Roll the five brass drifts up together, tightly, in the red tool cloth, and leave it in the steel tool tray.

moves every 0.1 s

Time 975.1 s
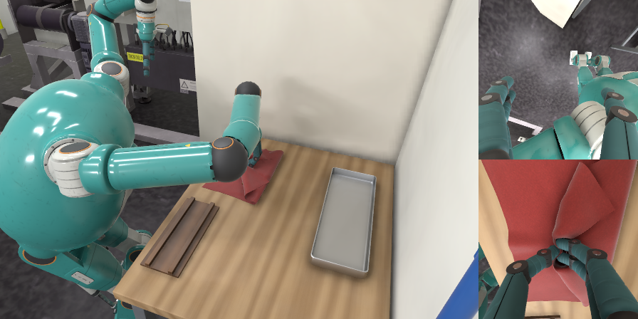C537 R506670470500600501593500463000t500493645i512505646m488505645e493611396 L421620545490599498514499401126t500575645i512426647m488426647e373592588

R516502492
R516501492
R517502493
R517502493
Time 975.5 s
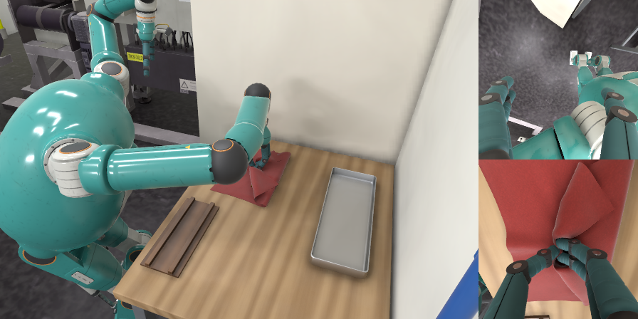C537 R511670467500600501593500463000t500493645i512505646m488505645e492612394 L421620545490599498514499401126t500575645i512426647m488426647e373592588

R517502492
R517503492
R516503493
R515503493
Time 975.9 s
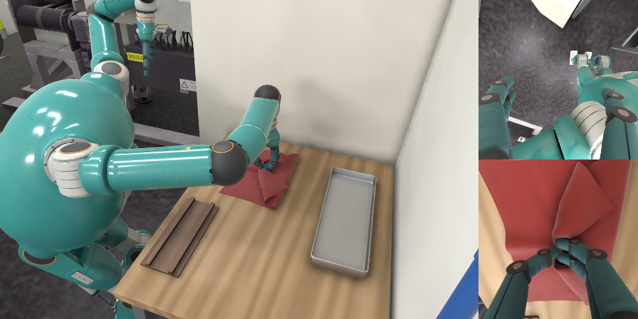C537 R519670465500600501593500463000t500493645i512505646m488505645e493612394 L421620545490599498514499401126t500575645i512426647m488426647e373592588

R514503493
R510503495
hold
hold
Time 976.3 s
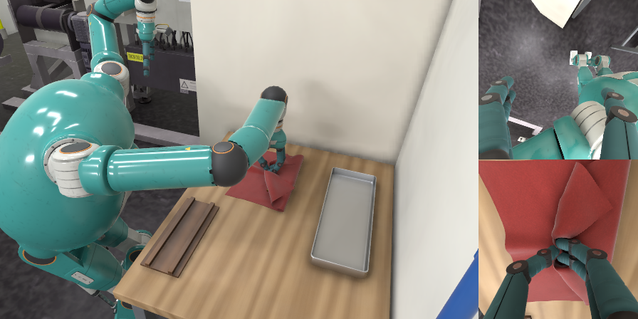C537 R522670463500600500593500463000t500493645i512505646m488505645e493613394 L421620545490599498514499401126t500575645i512426647m488426647e373592588

hold
R500502500t500521488i500484492m500487493
R499501500t500509494i500495496m500497497
R498500500t500494499i500508499m500508500
R497500501t500489500i500512500m500512501
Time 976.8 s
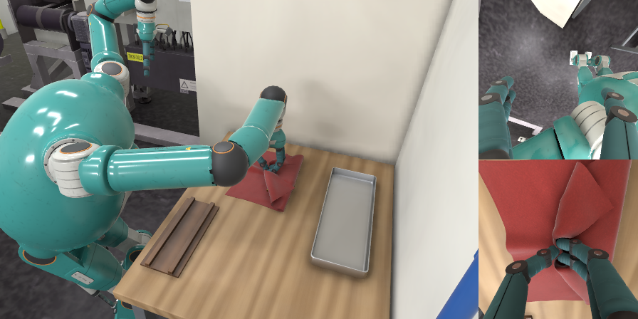C537 R522670463500600500593500462000t500493644i512506645m488506645e493613394 L421620545490599498514499401126t500575645i512426647m488426647e373592588

R497499501t500487501i500513501m500513502
R498497501i500512502
R500489500t500497501i500509502m500508502
R502480499i500507501
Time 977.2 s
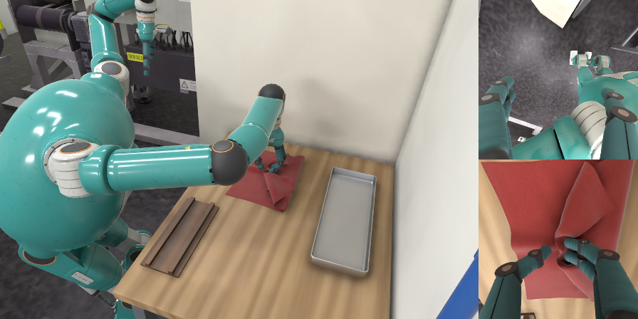C537 R521667463500600500593500462020t500481645i512519647m488518646e492611394 L421620545490599498514499401126t500575645i512426647m488426647e373592588

R509475496499500498500t500501500i500501500m500501500
R517477493498500495500i500497500m500498500
R523482491497500492500
R527488489496500491500i500497500m500498500
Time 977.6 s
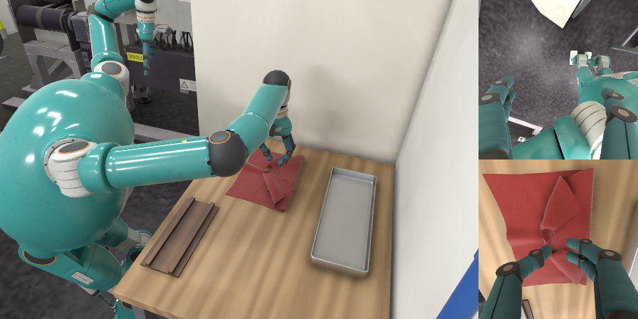C537 R528658461507600497592492462020t500482645i512519647m488519647e492606395 L421620545490599498514499401126t500575645i512426647m488426647e373592588

R524492490497500493500
R518494493497500494500m500499500
R510497496
R503499499
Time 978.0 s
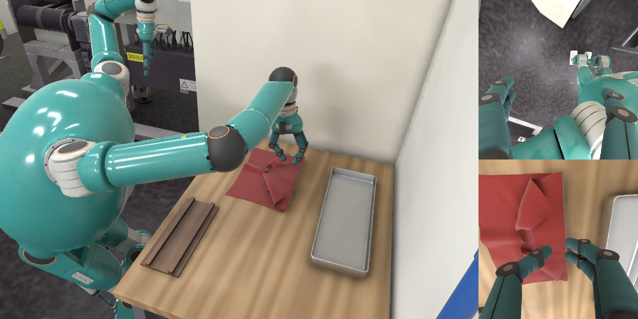C537 R536655457516599493591483463019t500482645i512518647m488518647e491604395 L421620545490599498514499401126t500575645i512426647m488426647e373592588

hold
hold
R500500500t500517495i500511500m500511500
Rt500523489i500517503m500517503
Rt500522489i500517503m500517503
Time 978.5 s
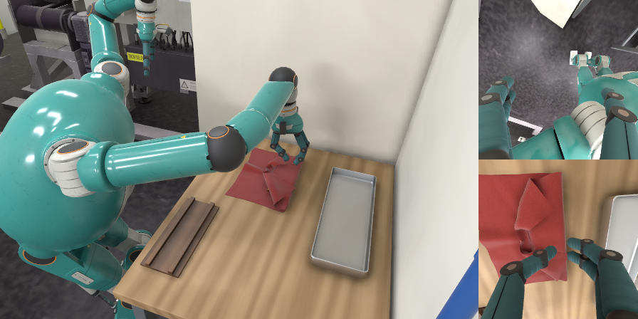C537 R536655457516598493591483463014t500494642i512525648m488525648e491604395 L421620545490599498514499401126t500575645i512426647m488426647e373592588

Rt500519488i500518502m500518502
Rt500513492i500518500m500518500
Ri500518500m500518500
Ri500518499m500518499
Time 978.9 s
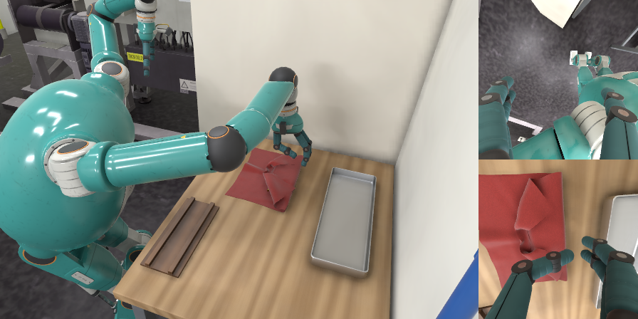C537 R536655457516598493591483463016t500514630i512546650m488546650e491604395 L421620545490599498514499401126t500575645i512426647m488426647e373592588

Rt500501499i500518498m500518498
Rt500501498i500515497m500516497
Rt500499498i500513498m500513498
Ri500509498m500509498
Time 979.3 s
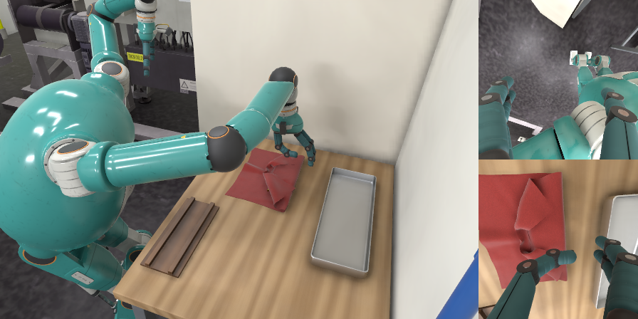C537 R536655457516599493591483463031t500515628i512563648m488563648e491604395 L421620545490599498514499401126t500575645i512426647m488426647e373592588

Rt500499499i500507499m500507499
R501501500500500499500t500500497i500507498m500507498
R505504498499500496500t500502496i500506498m500506498
R511508496497500493500t500501499i500506498m500506498
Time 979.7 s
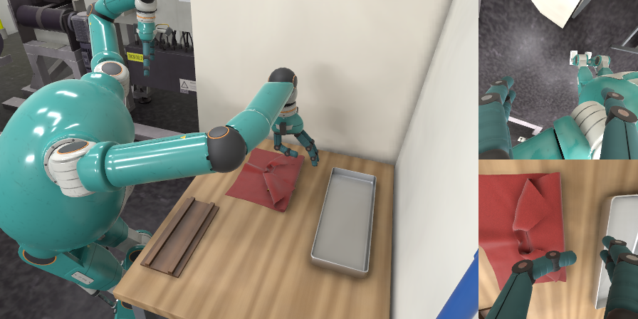C537 R537656457519598493591480463042t500515625i512574646m488573646e491604395 L421620545490599498514499401126t500575645i512426647m488426647e373592588

R516511494496500490500t500500504i500505499m500505499
R518514493495500488500i500504499
R516519493495500489500m500502500
R511522495497500491500m500501500
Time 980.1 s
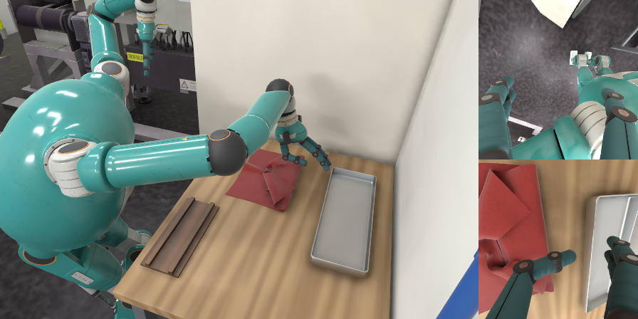C537 R545662454534593486586463465047t500515629i512579644m488579645e492607395 L421620545490599498514499401126t500575645i512426647m488426647e373592588

R505522498498500495500
R501520500
R499518500
R500515500
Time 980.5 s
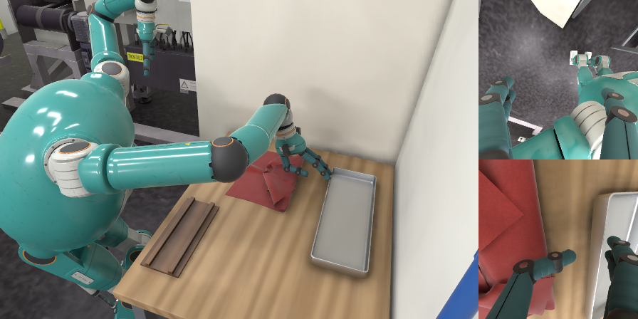C537 R546670453538591484585459466048t500515629i512579644m488579644e492611395 L421620545490599498514499401126t500575645i512426647m488426647e373592588

R500508500
R499503500
hold
hold
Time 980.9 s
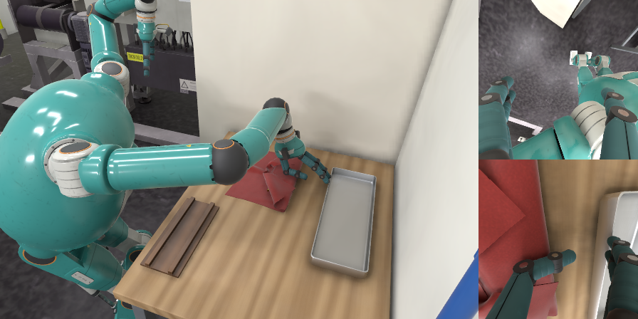C537 R546673453538591484585459466048t500515629i512579644m488579644e492612395 L421620545490599498514499401126t500575645i512426647m488426647e373592588

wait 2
R499501500
R494502502
R488502505
R484502507
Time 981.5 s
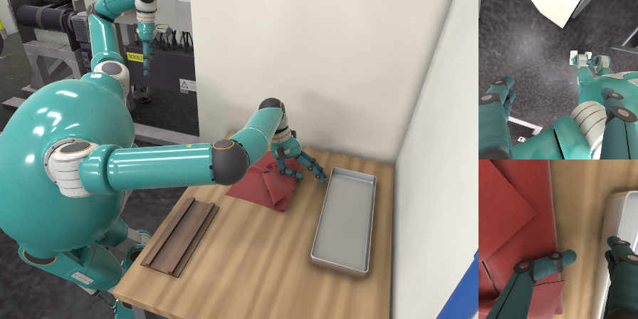C537 R542674455538591485585459466047t500515628i512579644m488579644e493612394 L421620545490599498514499401126t500575645i512426647m488426647e373592588

R481502508
R479501509
R479501509
R480501509
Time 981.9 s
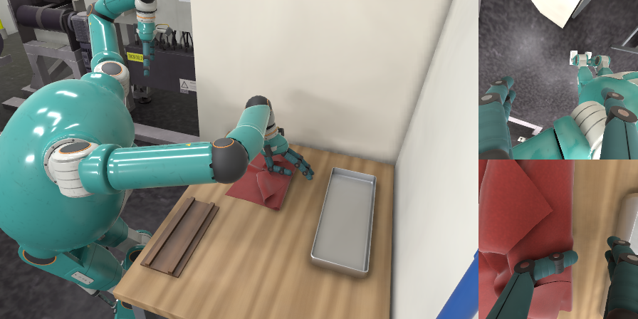C537 R533674458538591485585459466046t500517627i512579644m488579644e492611395 L421620545490599498514499401126t500575645i512426647m488426647e373592588

R480501508
R480501508
R480502509
R480501509
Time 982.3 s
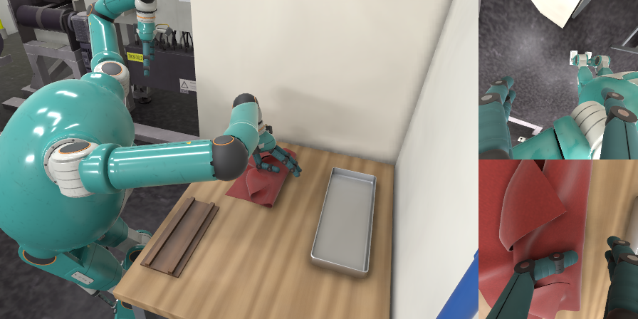C537 R524674462538591485585459466045t500517627i512579644m488579644e493611397 L421620545490599498514499401126t500575645i512426647m488426647e373592588

R479501509
R480501508
R480501508
R481501508
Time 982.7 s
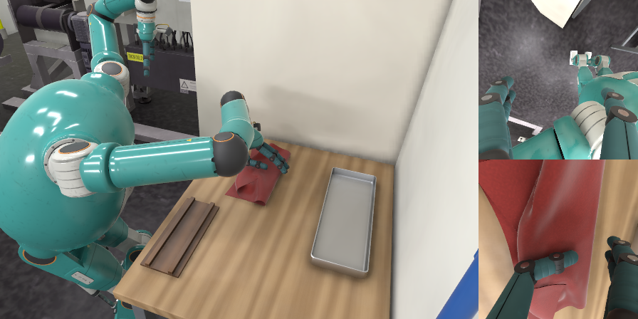C537 R516674466538591485585459466045t500517627i512579644m488579644e493611400 L421620545490599498514499401126t500575645i512426647m488426647e373592588

R484501507
R491501504
hold
hold
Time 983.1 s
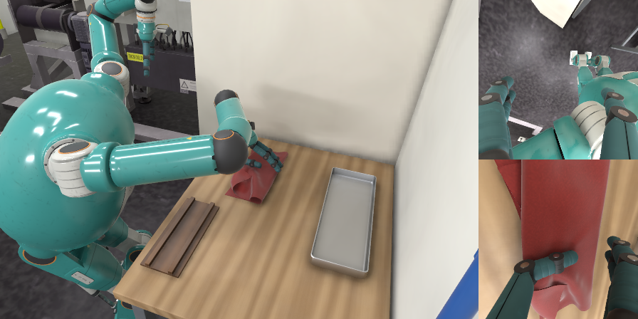C537 R512674467538591485585459466046t500517627i512579644m488579644e493611402 L421620545490599498514499401126t500575645i512426647m488426647e373592588

R500501500
hold
hold
Rt500494505
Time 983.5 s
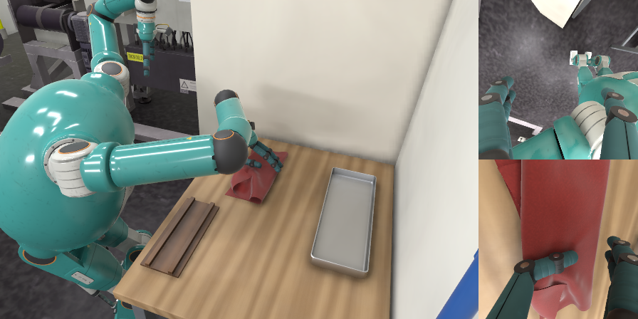C537 R512674467538591485585459466046t500517627i512579644m488579644e493611402 L421620545490599498514499401126t500575645i512426647m488426647e373592588

R500500500t500491508
R499491500t500489509
R499481500t500489509
R512477496t500496503
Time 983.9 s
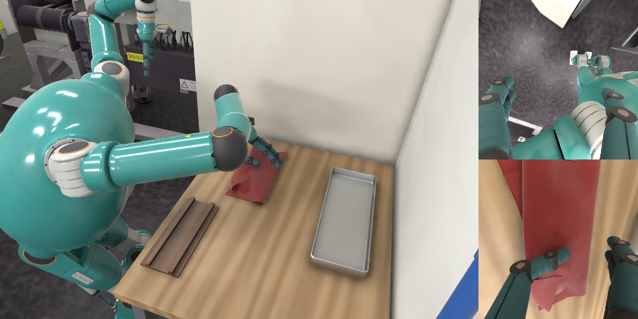C537 R512668467538591485585459466056t500506636i512579644m488579644e492608401 L421620545490599498514499401126t500575645i512426647m488426647e373592588

R528478489t500505496
R537485484t500507494
R540489484t500507494
R534492486
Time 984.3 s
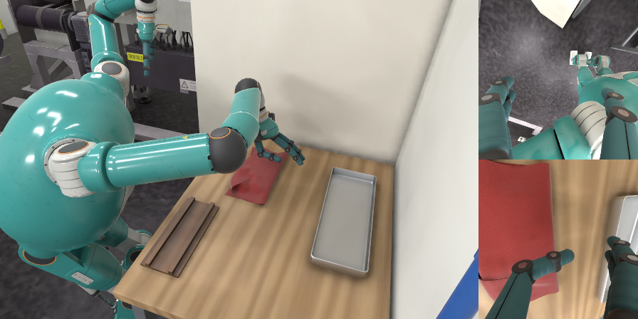C537 R529662460537591484585460466049t500513630i512579644m488579644e492606396 L421620545490599498514499401126t500575645i512426647m488426647e373592588

R524495490
R514497494
hold
R501500500
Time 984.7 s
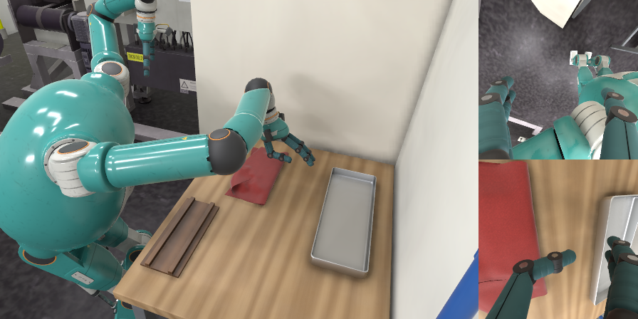C537 R534661458538591485585459466048t500515629i512579644m488579644e491606395 L421620545490599498514499401126t500575645i512426647m488426647e373592588

hold
R499501501
R490503504
R478505509
R475511510
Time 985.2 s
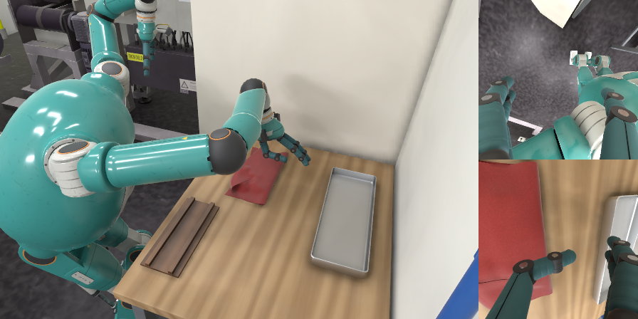C537 R529662460538591484585459466048t500515629i512579644m488579644e492606396 L421620545490599498514499401126t500575645i512426647m488426647e373592588

R478516509
R487519505
R496518502
R499517501
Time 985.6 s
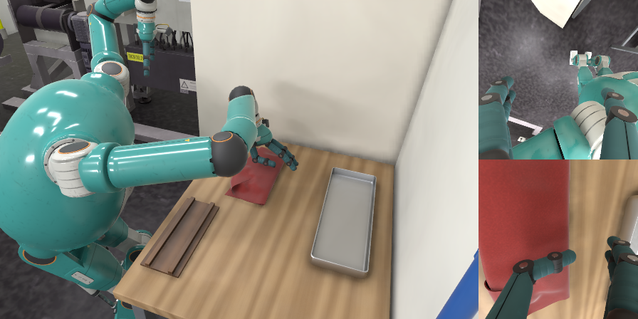C537 R523670463538591484585459466048t500515629i512579644m488579644e492609397 L421620545490599498514499401126t500575645i512426647m488426647e373592588

R500515500
R505510498
R512503495
R516501493
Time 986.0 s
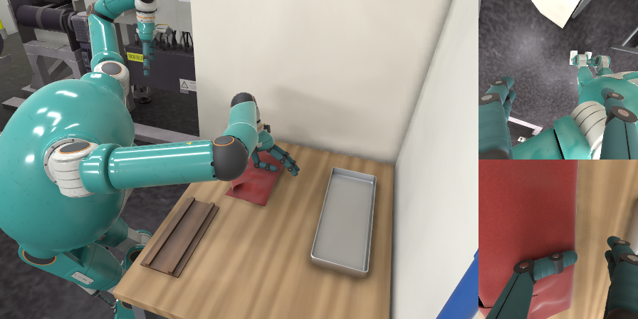C537 R525674462538591485585459466046t500516627i512579644m488579644e493612397 L421620545490599498514499401126t500575645i512426647m488426647e373592588

R519501492
R519501491
R519501492
R519501492
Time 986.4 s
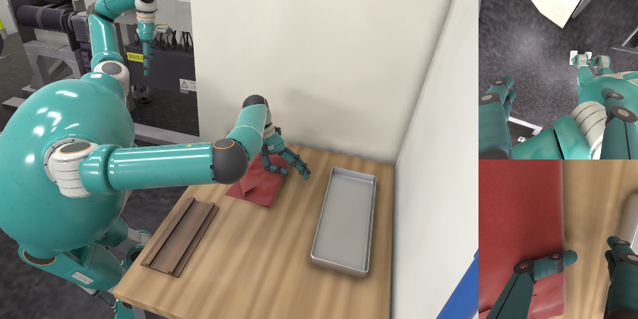C537 R533674459537591485585460466046t500516627i512579644m488579644e493612395 L421620545490599498514499401126t500575645i512426647m488426647e373592588

R519501492
R518501492t500497504
R516501493t500496504
R511501495t500497503
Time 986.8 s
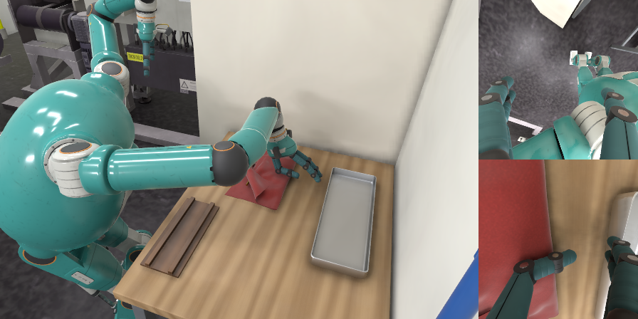C537 R541674455537591485585460466048t500515629i512579644m488579644e493613394 L421620545490599498514499401126t500575645i512426647m488426647e373592588

Rt500496504
Rt500495505
Rt500494506
Rt500494506
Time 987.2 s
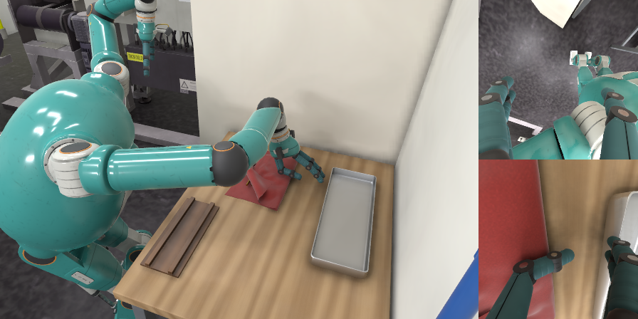C537 R542674455538591485585459466050t500512632i512579644m488579644e493613394 L421620545490599498514499401126t500575645i512426647m488426647e373592588

Rt500494505
Rt500496503
R499496500500500500500t500497500
R498482501t500499498
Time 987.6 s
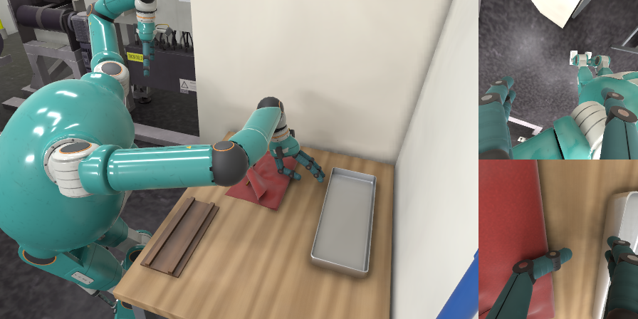C537 R542673455537592485585460465052t500510635i512579644m488579644e493613394 L421620545490599498514499401126t500575645i512426647m488426647e373592588

R492472504502500503500
R479471509504500510500
R473476511505500513500
R476482510504500511500
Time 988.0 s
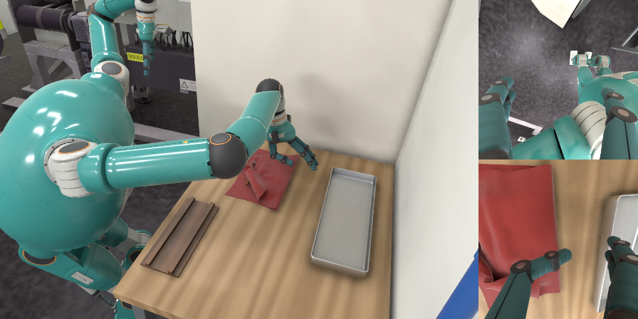C537 R534661458526596490589472464053t500510633i512579644m488579644e492607394 L421620545490599498514499401126t500575645i512426647m488426647e373592588

R484489507503500508500
hold
hold
R500500500
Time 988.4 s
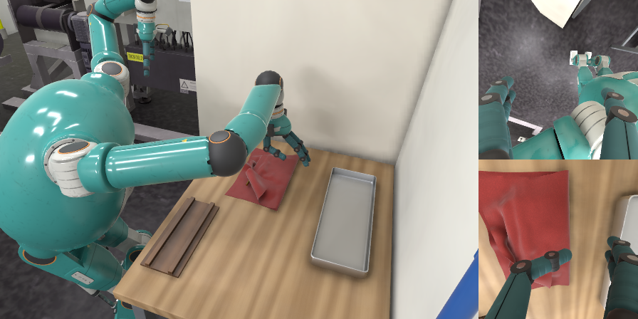C537 R530658460519598492591479463052t500510632i512579644m488579644e492606395 L421620545490599498514499401126t500575645i512426647m488426647e373592588

hold
R495501502500500501500t500485513i500490502m500490502
R488502505501500503500
R483503507502500504500i500491502
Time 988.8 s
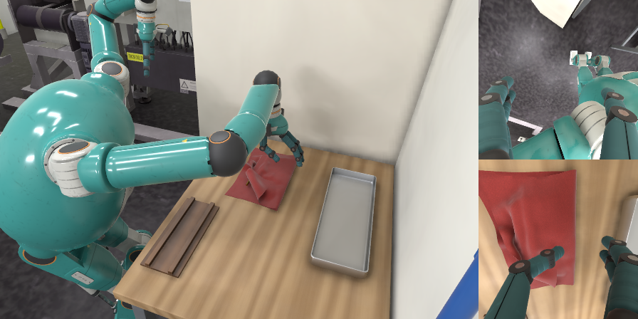C537 R526659462517598493591482463056t500498644i512570646m488571646e492607395 L421620545490599498514499401126t500575645i512426647m488426647e373592588

R480503508502500504500i500494500m500494500
R480503508502500504500i500494500m500495500
R480503508502500505500i500495500m500495500
R481503508502500505500i500495500m500495500
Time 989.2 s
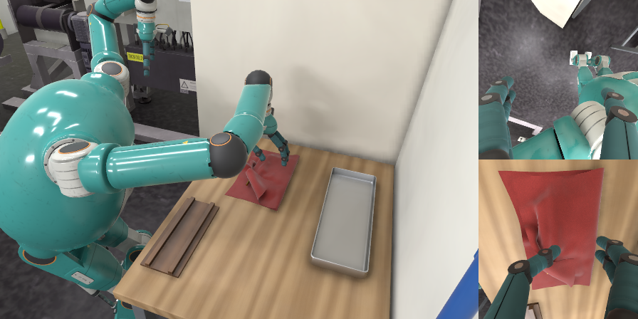C537 R518660465511599496592488462053t500495645i512564646m488565647e492608395 L421620545490599498514499401126t500575645i512426647m488426647e373592588

R481503508501500505500i500495500m500495500
R481503508502500505500i500495500m500495500
R481503508502500504500i500495500m500495500
R481503507502500504500i500494500m500495500e500499501
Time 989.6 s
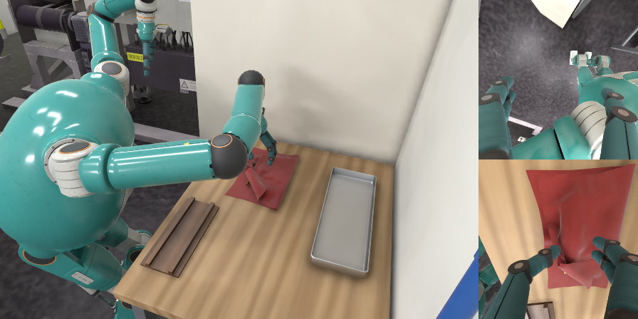C537 R508662469504600499593496462046t500495645i512558646m488559647e492609396 L421620545490599498514499401126t500575645i512426647m488426647e373592588

R483503507501500504500i500494500m500495500
R489502505501500503500i500494500m500495500
R495501503i500494500m500495500
R499500500i500494500m500495500
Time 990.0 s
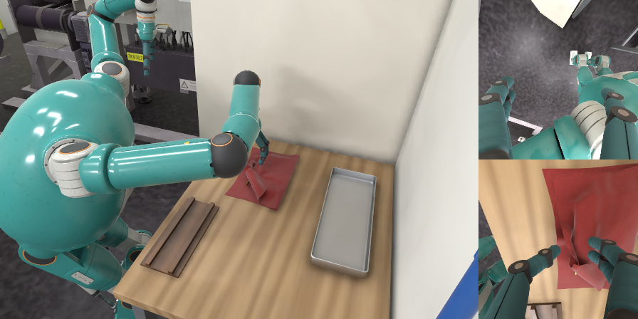C537 R504662470500600500593500462040t500495645i512551646m488553647e492609397 L421620545490599498514499401126t500575645i512426647m488426647e373592588

Ri500494500m500495500
R500500500i500494500m500495500
Ri500494500m500495500
Ri500494500m500495500
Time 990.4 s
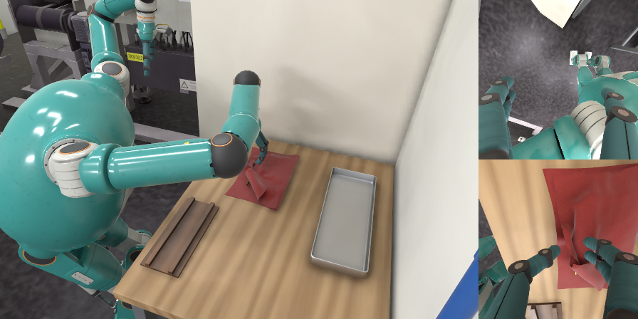C537 R504662470500600500593500462035t500495645i512545646m488548646e492609396 L421620545490599498514499401126t500575645i512426647m488426647e373592588

Ri500495500m500495500
Ri500495500m500495500
Ri500495500m500495500
Ri500495500m500495500
